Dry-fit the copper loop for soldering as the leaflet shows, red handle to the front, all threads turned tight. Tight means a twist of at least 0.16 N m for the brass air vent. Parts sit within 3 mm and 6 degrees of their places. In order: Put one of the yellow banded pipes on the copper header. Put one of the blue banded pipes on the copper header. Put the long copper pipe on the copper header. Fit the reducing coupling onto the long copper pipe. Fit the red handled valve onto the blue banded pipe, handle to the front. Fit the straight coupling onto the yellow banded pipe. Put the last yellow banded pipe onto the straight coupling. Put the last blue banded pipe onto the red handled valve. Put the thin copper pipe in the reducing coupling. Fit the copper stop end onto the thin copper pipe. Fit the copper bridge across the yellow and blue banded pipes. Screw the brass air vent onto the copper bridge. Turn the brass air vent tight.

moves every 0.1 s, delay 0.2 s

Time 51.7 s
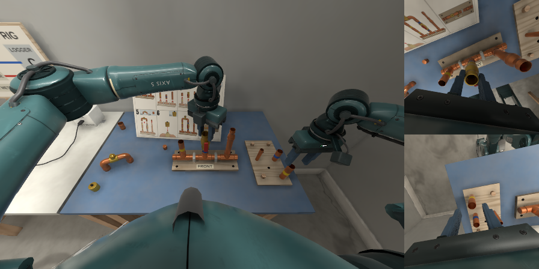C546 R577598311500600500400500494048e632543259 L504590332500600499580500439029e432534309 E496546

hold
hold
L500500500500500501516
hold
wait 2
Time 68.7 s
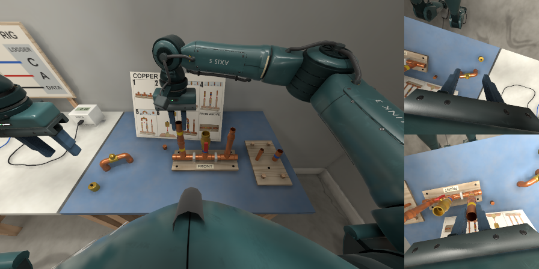C546 R481579332500600498400499493021e556528316 L416570301499600500400499494051e367535248 E496546

hold
R500501500500500500517
hold
hold
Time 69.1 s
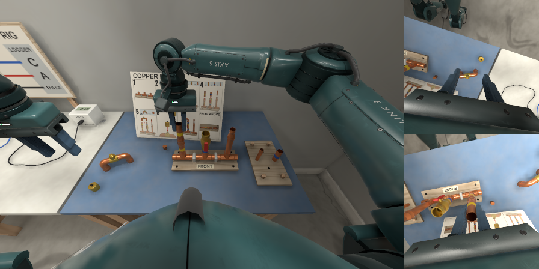C546 R481580332499600498400499493026e556529316 L416570301499600500400499494051e367535248 E496546

hold
R500495500
R500485500
R505474500500500500510
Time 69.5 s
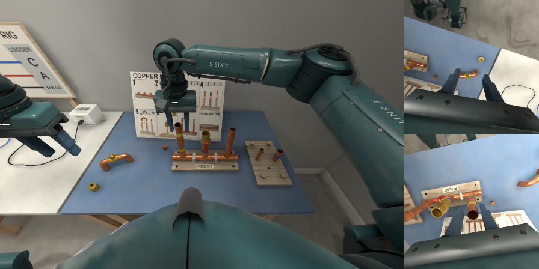C546 R481580332499600498400499493038e556528316 L416570301499600500400499494051e367535248 E496546

R512465500
R526469500e522482496
R542482500
R553497500
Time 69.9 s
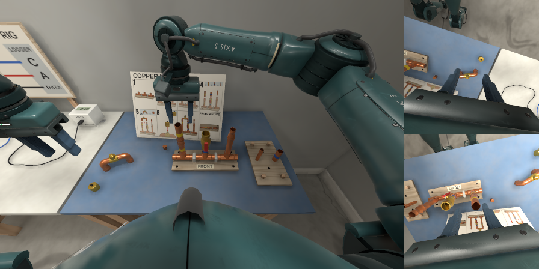C546 R487567332500600498400499494048e561522315 L416570301499600500400499494051e367535248 E496546

R556505500500500500500
R556508500
R555508500501500499500
R555508500e548506480
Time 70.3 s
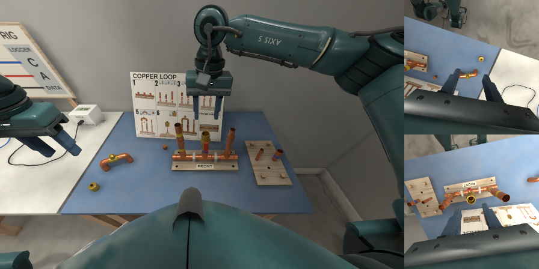C546 R509568332499600498400499494048e582524311 L416570301499600500400499494051e367535248 E496546

R555508500e546506477
R556508500e544507474
R556508500500500500500
R556509500
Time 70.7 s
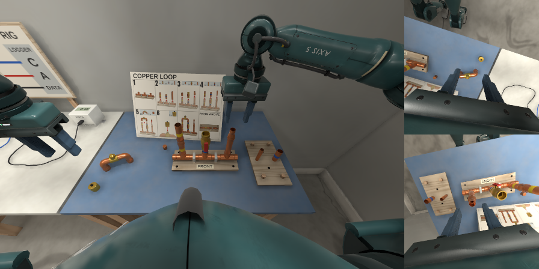C546 R532571332499600499400499494048e602527302 L416570301499600500400499494051e367535248 E496546

R555509500501500499500
R555511500
R553515500
R549523499
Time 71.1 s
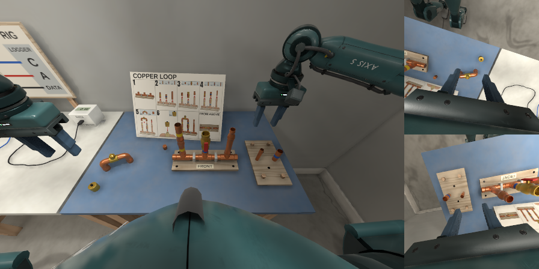C546 R558576332500600500400500493048e617532288 L416570301499600500400499494051e367535248 E496546

R544532500501501500500
R535540500e515510475
R524545500
R513542500500500499500
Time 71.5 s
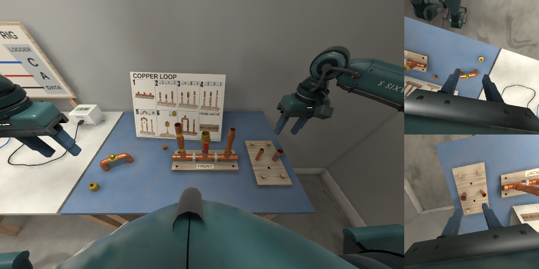C546 R573588332499600500400499494048e625537276 L416570301499600500400499494051e367535248 E496546

R505534500
R501522500
R500511500
R500504500
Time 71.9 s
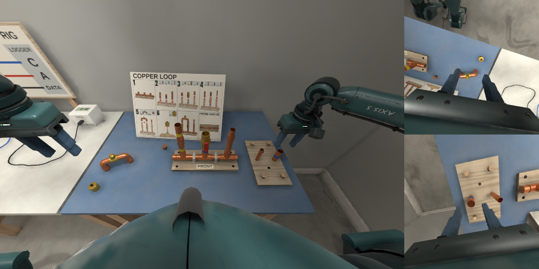C546 R577602331500600499400500494048e626540274 L416570301499600500400499494051e367535248 E496546

hold
R500501500
hold
hold
R500507500500500499495
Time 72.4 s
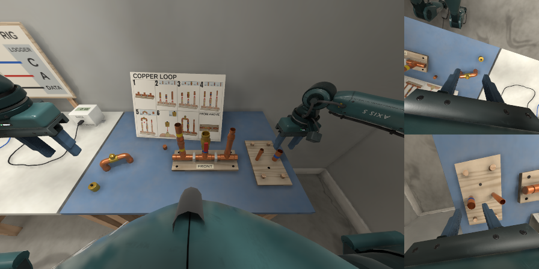C546 R577603332500600500400499494048e626541274 L416570301499600500400499494051e367535248 E496546

R500515500500500499492
R501522500
R501524500501500500492
R500521500
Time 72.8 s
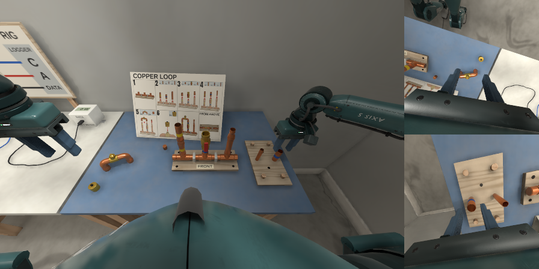C546 R577609332500600500400500493040e626542275 L416570301499600500400499494051e367535248 E496546

R500515500
R500507500
hold
R500500500
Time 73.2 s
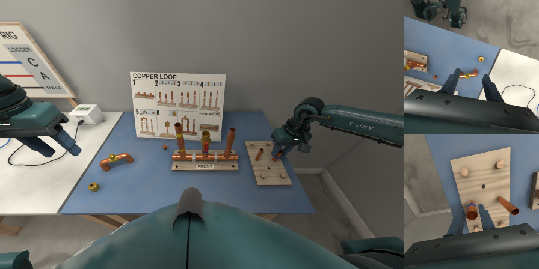C546 R577615331500600500400500493032e626544275 L416570301499600500400499494051e367535248 E496546

R500500500500501500468
hold
hold
hold
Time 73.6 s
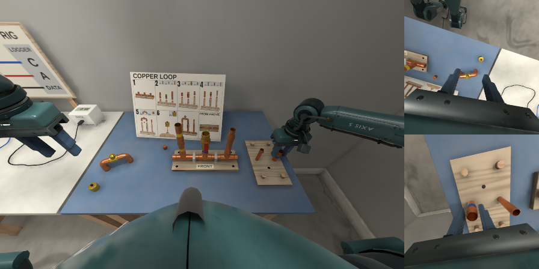C546 R577615331500600500400500494023e626544275 L416570301499600500400499494051e367535248 E496546

hold
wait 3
R500492500
R500483500
R499472500
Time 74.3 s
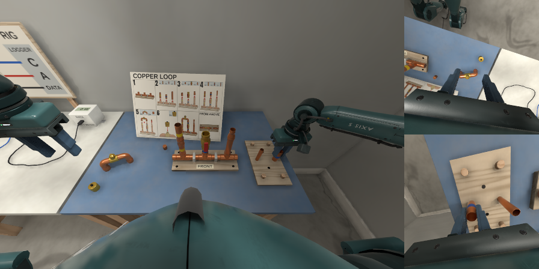C546 R577615331500600500400500494021e626544275 L416570301499600500400499494051e367535248 E496546

R497463500500499501500
R493454501e500487502
R488450500e496485506
R480450501499500500500e492485514
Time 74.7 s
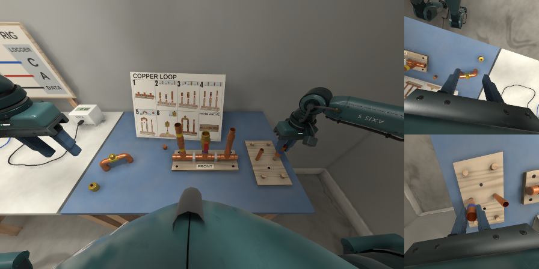C546 R576602331500600501400500494021e626540274 L416570301499600500400499494051e367534248 E496546

R473453501e489486519
R466458501e484484524
R460464501
R454471501
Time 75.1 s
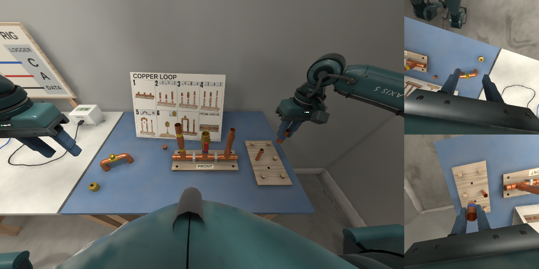C546 R565580332500600500400500494021e622534281 L416570301499600500400499494051e367535248 E496546

R450476501
R448481501499499501500
R448482502
R447483502
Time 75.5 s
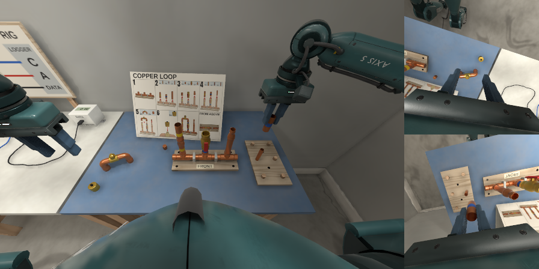C546 R548570332500600500400501494021e610528294 L416570301499600500400499494051e367535248 E496546

R447483501e460484525
R448484501
R448486501500500500500
R449495501
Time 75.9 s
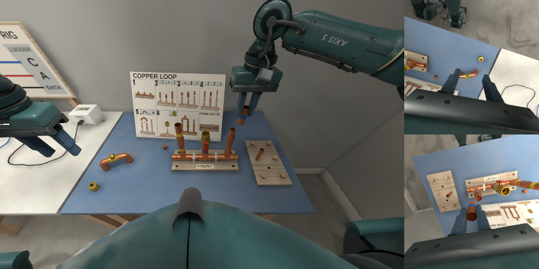C546 R526563333500600500400500494021e593522306 L416570301499600500400499494051e367535248 E496546

R454505502
R470515501
R487519500
R497516500
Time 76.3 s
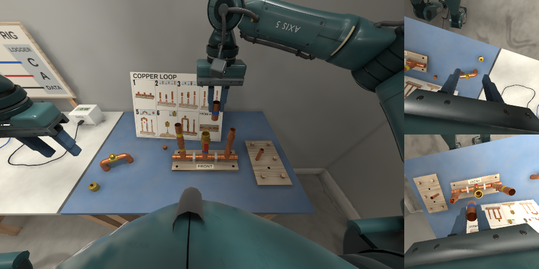C546 R506562333501600500400501494021e578521312 L416570301499600500400499494051e367535248 E496546

R499510501
R500507500
R500505500
R501503500
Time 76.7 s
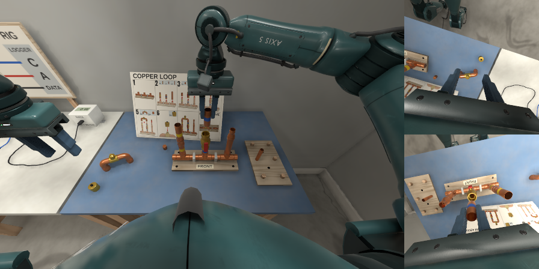C546 R504568333500600500400500494021e577524313 L416570301499600500400499494051e367535248 E496546

hold
hold
hold
R499504498499500500500
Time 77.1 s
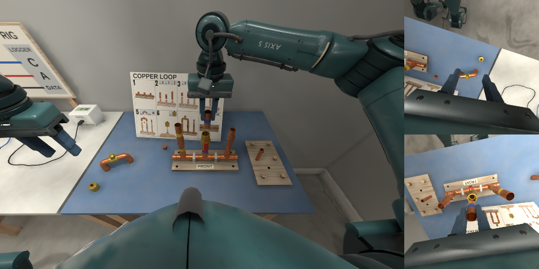C546 R505569333500600500400500494021e578524313 L416570301499600500400499494051e367535248 E496546

R498508496
R498511496499500500500
R499512497499500500500
R500512499
R500512500
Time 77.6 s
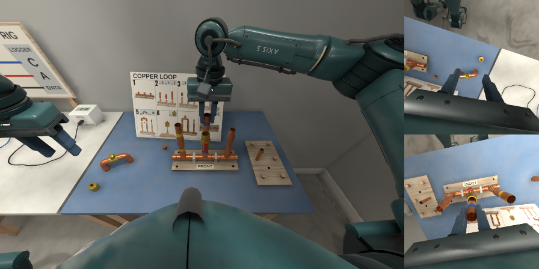C546 R504573332500600499400500494021e577526313 L416570301499600500400499494051e367535248 E496546

R500512500e501502500
R500512499
R500511500
R500508501
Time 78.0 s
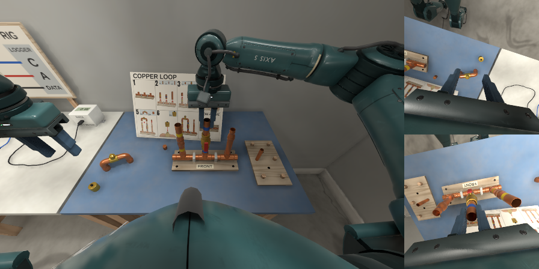C546 R504578332500600498400500493021e578528313 L416570301499600500400499494051e367535248 E496546

R500505500
R500502500
hold
hold
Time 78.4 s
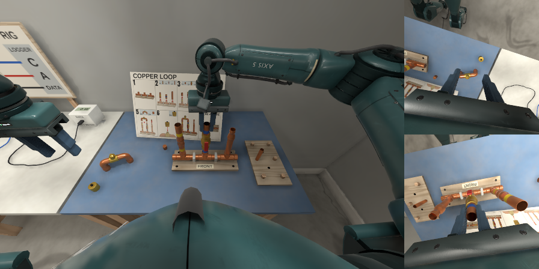C546 R504580332500600499400500493021e578529314 L416570301499600500400499494051e367535248 E496546

R500500500
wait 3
R500500500500500500517
hold
hold
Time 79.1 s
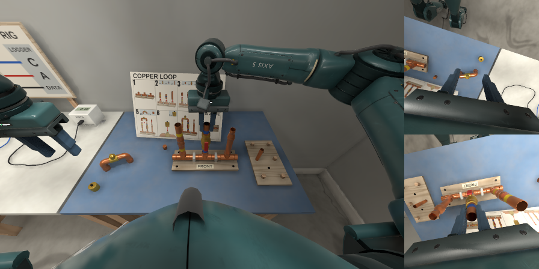C546 R504580332500600498400500493021e578528313 L416570301499600500400499494051e367535248 E496546

hold
R500497500
R500490500
R503479500500500500503
